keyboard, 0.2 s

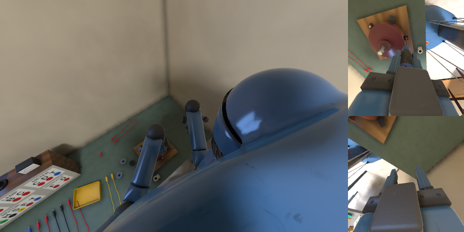R 96 750 417, 0 100 0, 4 0 100, 52. L -79 737 265, 0 100 0, 29 0 -96, 30. Base. Camera 951, 0 83 56, 100 0 0

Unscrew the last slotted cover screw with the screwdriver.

L> d1 s1 q25 x10
